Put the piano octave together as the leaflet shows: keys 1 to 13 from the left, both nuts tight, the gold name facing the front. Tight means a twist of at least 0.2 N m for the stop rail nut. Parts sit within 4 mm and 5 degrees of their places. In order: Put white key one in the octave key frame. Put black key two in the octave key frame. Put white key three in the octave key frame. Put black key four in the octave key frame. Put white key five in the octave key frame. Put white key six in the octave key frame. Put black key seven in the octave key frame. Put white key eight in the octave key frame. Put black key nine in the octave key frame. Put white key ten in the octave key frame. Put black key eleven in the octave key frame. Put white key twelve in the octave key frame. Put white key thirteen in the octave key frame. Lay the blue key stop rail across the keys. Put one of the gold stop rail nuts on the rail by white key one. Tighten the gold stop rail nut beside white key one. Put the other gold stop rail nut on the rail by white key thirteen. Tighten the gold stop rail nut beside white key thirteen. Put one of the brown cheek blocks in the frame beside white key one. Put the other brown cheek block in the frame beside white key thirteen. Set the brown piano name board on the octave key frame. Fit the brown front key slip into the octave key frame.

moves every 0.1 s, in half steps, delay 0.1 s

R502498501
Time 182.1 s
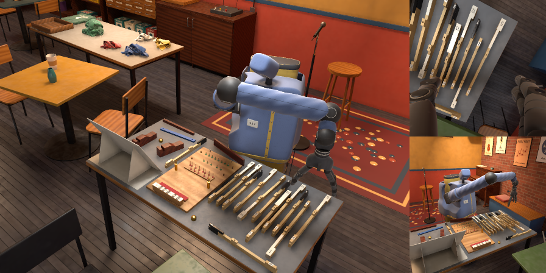C533 R629765559501600500595499469152t500408677i515590678m485590678e534674614

R502496501
R500490503e500494497
R500480503e500484497
R502472501e500478497
R502466501e501472498
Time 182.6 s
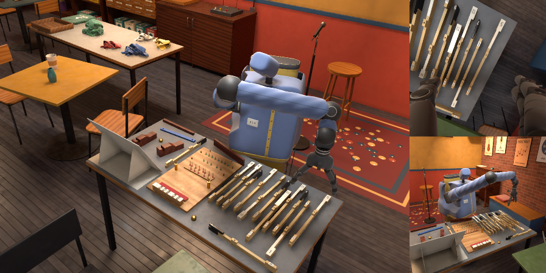C533 R628762559501600500595499468152t500408677i515590678m485590678e534672614

R502458501e501464498
R500450503e501458498
R500444503e502454501
R502450501e503458500
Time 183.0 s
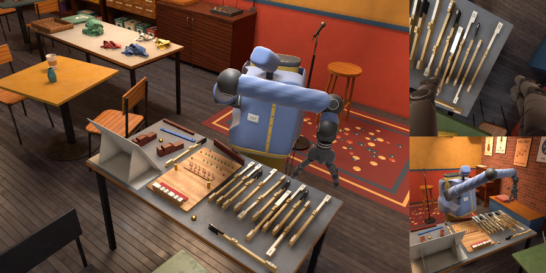C533 R628754559501600500595499469152t500408677i515590678m485590678e534664614

R503458503e503464497
R502460501e500464497
R500458503e500462497
R500456503e501460498
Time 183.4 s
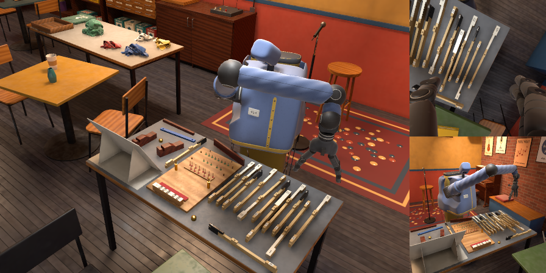C533 R629744559501600500595499469152t500408677i515590678m485590678e534654614

R502454501e501462498
R502456501e501464498
R502462504e500466497
R502462504e500464497
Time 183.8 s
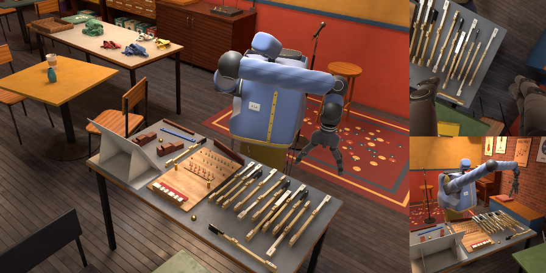C533 R628735559501600500595499469152t500408677i515590678m485590678e534645614

R502458501e501462498
R502458501e501464498
R502460501e500466497
R500458503e500464497
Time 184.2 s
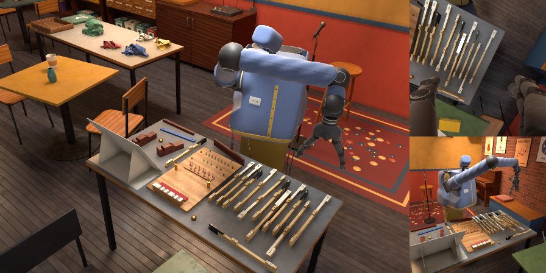C533 R629726559501600500595499469152t500408677i515590678m485590678e534636614

R500458503e500464497
R502458501e501464498
R502458501e501464498
R503456503e501464498
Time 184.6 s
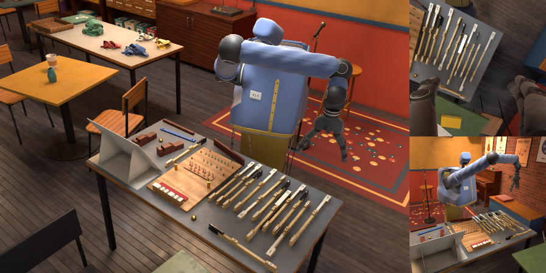C533 R628717559501600500595499469152t500408677i515590678m485590678e534627614

R502462504e500466497
R500462503e500466497
R502458501e501464498
R502458501e501464498
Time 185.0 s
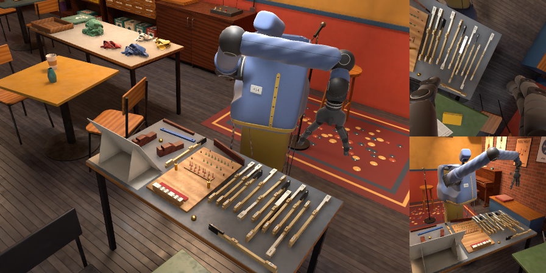C533 R628708559501600500595499469152t500408677i515590678m485590678e534619614

R502460504e500466497
R500460503e500464497
R502462501e501466496
R502468501e500468494
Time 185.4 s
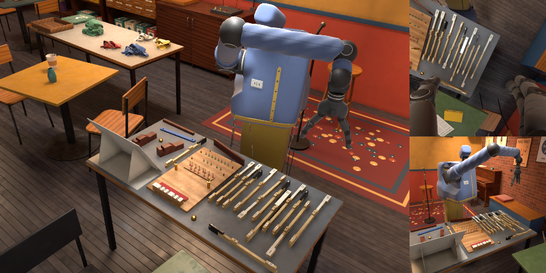C533 R628699559501600500595499469152t500408677i515590678m485590678e534610614

R503476503e500474494
R502484504e498488496
R500492503
hold
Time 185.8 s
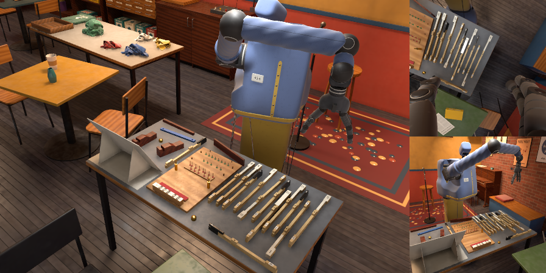C533 R629694559501600500595499469152t500408677i515590678m485590678e534604613

hold
hold
R492494512e491484511
R479490524500502500500e478462526
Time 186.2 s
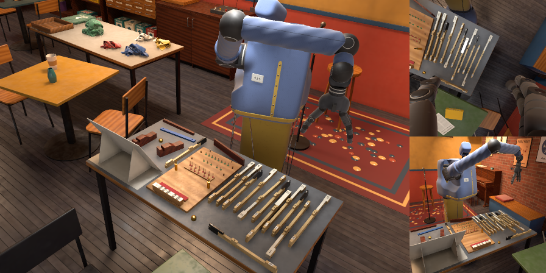C533 R628694559501600500595499468152t500408677i515590678m485590678e534604613

R459482544500504500500e461438545
R440476560500506500500e442418566
R427470575500508500500e430416577
R418468582500508500500e413442567
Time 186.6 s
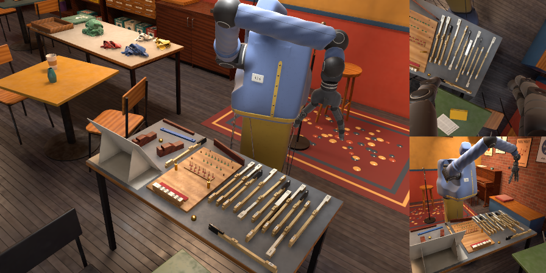C533 R620692568500600499594500466152t500408677i515590678m485590678e526590624

R417468584501508498500e400468554
R418470580503508500500e410460567
R419470581503508500500e416458575
R422468583503508500500e411474569
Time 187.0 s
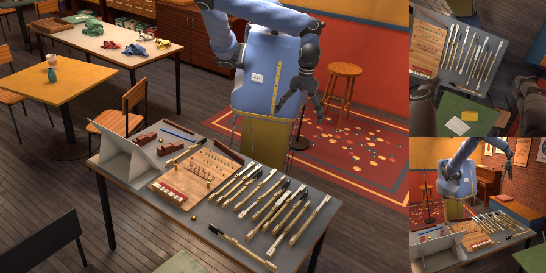C533 R602685585500600499592499460152t500408677i515590678m485590678e506578639

R422468583503508500500e409488562
R419468581502508501500e411492563
R419468581503508503500e413494567
R421468582504508501500e415498574
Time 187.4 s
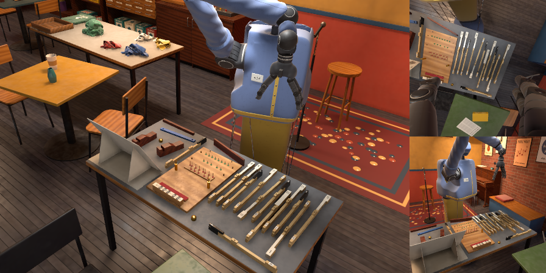C533 R584679604501600498589498455152t500408677i515590678m485590678e485574655

R422470581503508503500e416500578
R421470582503508503500e418502582
R422468581502508501500e418506588
R421468582502508501500e420510595
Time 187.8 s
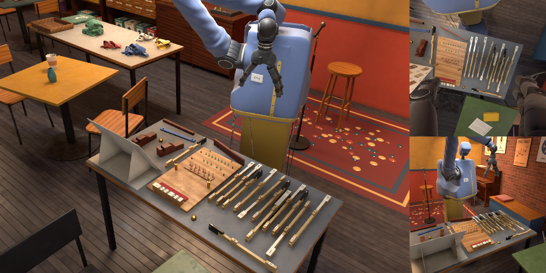C533 R565673622501600499586499449152t500408677i515590678m485590678e467573673

R421470582503508503500e426514597
R419468581503508503500e429518600
R423468579503508503500e432522603
R423468579503508503500e437526607
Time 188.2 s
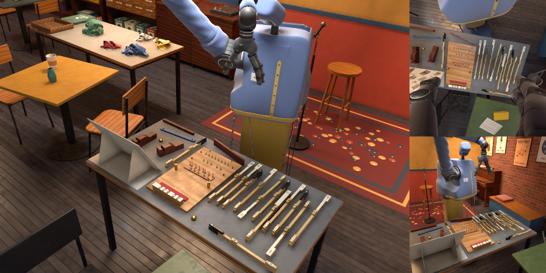C533 R547667640501600498583499444152t500408677i515590678m485590678e449576696

R421470582503508503500e441530611
R423470579503508503500e448532606
R437474567503506503500e464526593
R453480552503506503500e485510590
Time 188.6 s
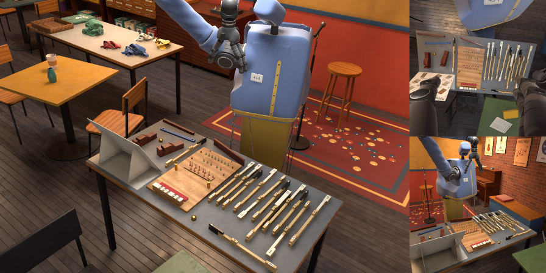C533 R529660657501600499580498439152t500408677i515590678m485590678e437583720

R462482541e498498597
R473484535503502503500e504496583
R482488524502502501500e504498559
R492492512
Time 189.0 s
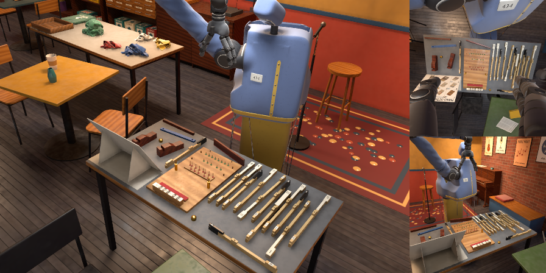C533 R519657667501600500578499437152t500408677i515590678m485590678e435584739

hold
hold
hold
hold
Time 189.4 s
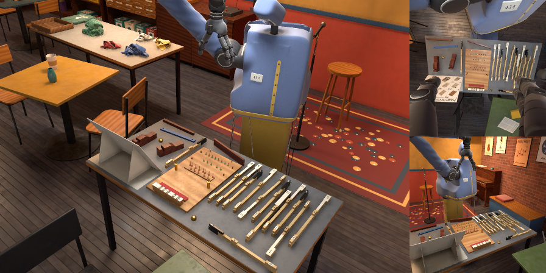C533 R517656668501600500578499437152t500408677i515590678m485590678e436583743

hold
R505496504
R506496505
hold
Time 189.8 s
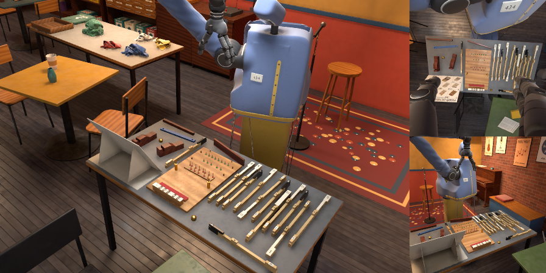C533 R518656669500600500578500437152t500408677i515590678m485590678e436583743

hold
hold
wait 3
B500502500
B498508498
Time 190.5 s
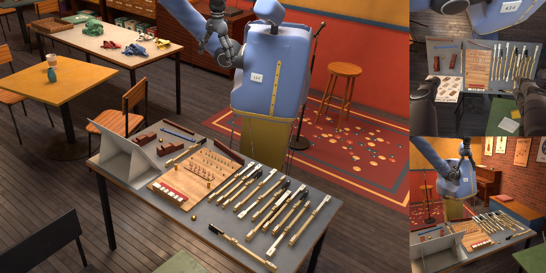C533 R518656669500600500578500437152t500408677i515590678m485590678e436583743

B496517496
B495526495
B494534493
B492541492
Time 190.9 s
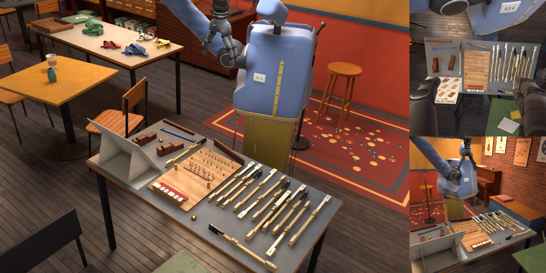C533 R524656669501600500577499436152t500408677i515590678m485590678e444582743

B490549490
B489554489
R503498503 B488560488
B488563487
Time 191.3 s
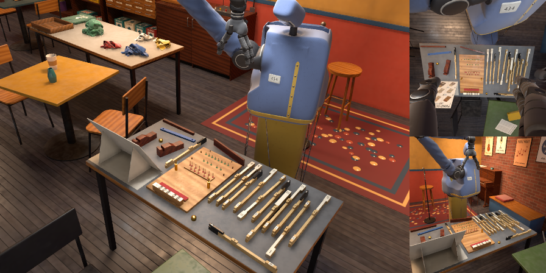C533 R544656669501600500575500434152t500408677i515590678m485590678e465583745

B488565486
B487567486
B487567487
B488565487
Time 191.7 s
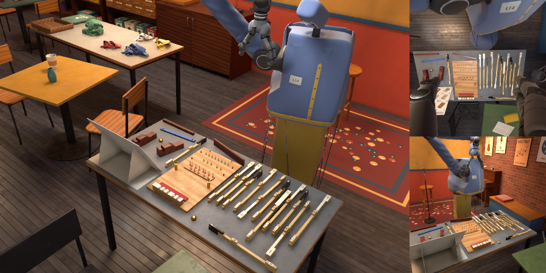C533 R567656667500600500572500431152t500408677i515590678m485590678e495583747

B488563487
B488560488
B489554489
B490549490
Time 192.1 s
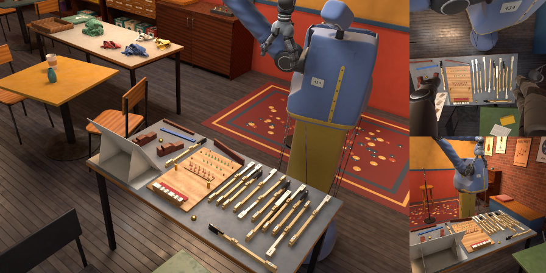C533 R596656664500600500569500428152t500408677i515590678m485590678e523583748

B492542492
B494535493
B495526495
B496517496
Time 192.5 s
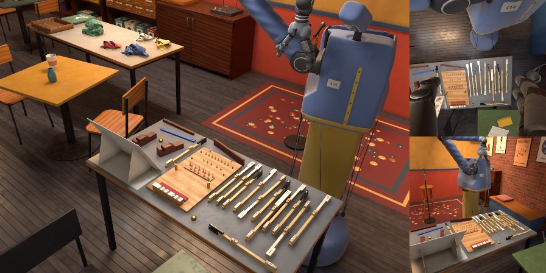C533 R614656662500600500567500426152t500408677i515590678m485590678e543583747

B498508498
hold
hold
hold
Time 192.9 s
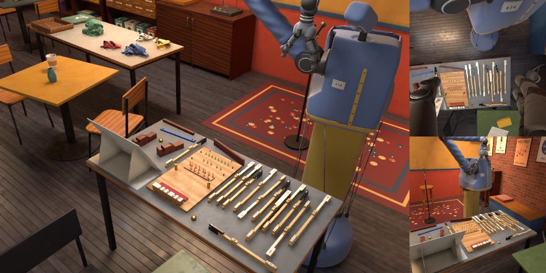C533 R617656662500600500567500426152t500408677i515590678m485590678e548584747

hold
hold
hold
hold
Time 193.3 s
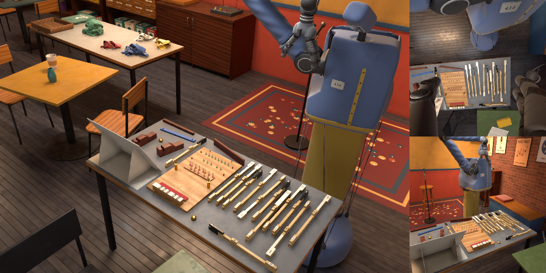C533 R618656661500600500567500426152t500408677i515590678m485590678e548583747

hold
hold
hold
hold
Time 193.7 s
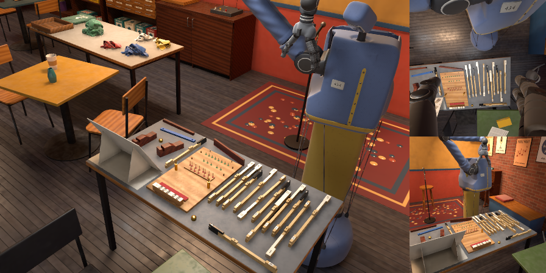C533 R617656661500600500567500426152t500408677i515590678m485590678e548583747

R504500501e489502504
R504500501e483496501
Re480490499
Re482490500
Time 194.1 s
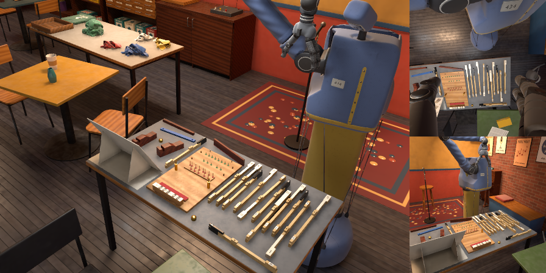C533 R617656661500600500567500426152t500408677i515590678m485590678e547582746

Re482494503
R504496501e485498503
hold
hold
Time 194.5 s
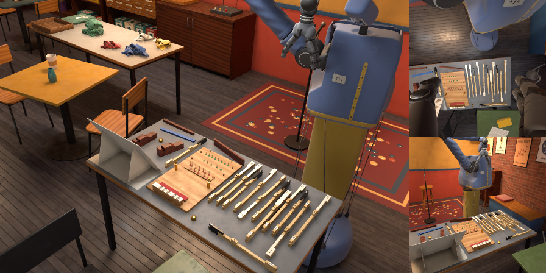C533 R617656661500600500567500426152t500408677i515590678m485590678e544578745

hold
hold
hold
R506496502
R506486502e493494508
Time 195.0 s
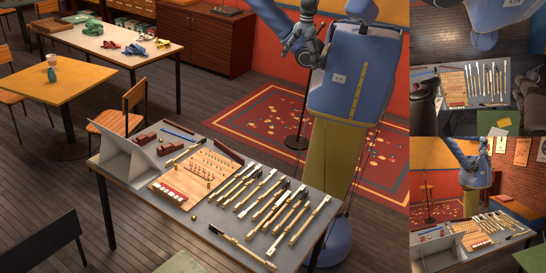C533 R617656661500600500567500426152t500408677i515590678m485590678e544578745

R504468501e493478505
R504456501e495468506
R504450501e496466507
R504450501e496466507
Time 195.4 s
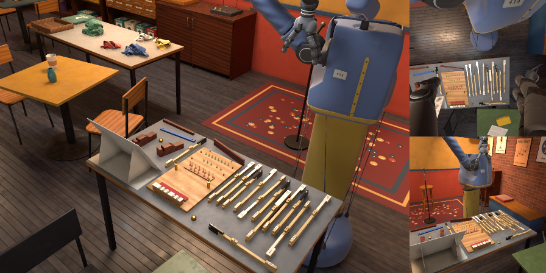C533 R617649661500600500567500426152t500408677i515590678m485590678e544572745

R504456501e495466506
R504468501e492470503
Re489486504
hold
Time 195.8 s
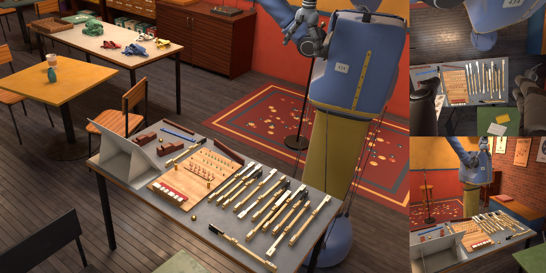C533 R618641661500600500567500426152t500408677i515590678m485590678e545563745

hold
hold
hold
R508506491t500503500i500497500m500497500
